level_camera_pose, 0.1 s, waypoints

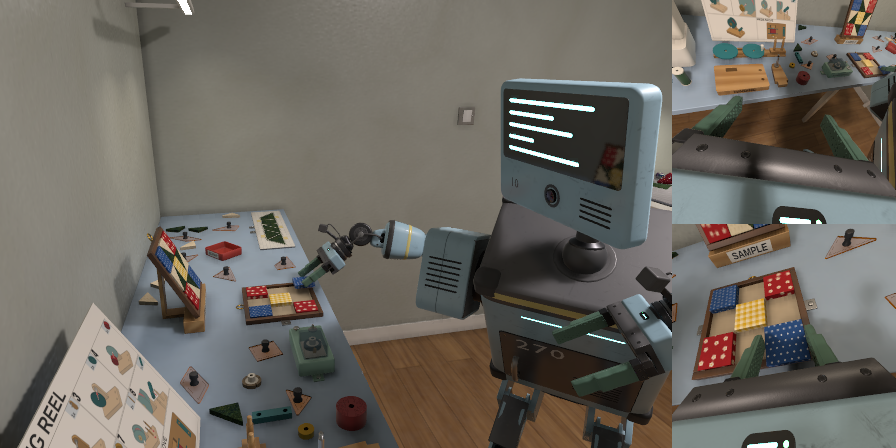R -89 592 1295, -79 58 -19, -24 1 97, 56. L 334 389 581, -82 54 19, 21 -3 98, 110. Base. Camera 637, 0 31 95, 100 0 0
R478648574421558481476501597056 L584597395418554519521497598110 B500500500

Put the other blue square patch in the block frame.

R474649573421558480476500597051
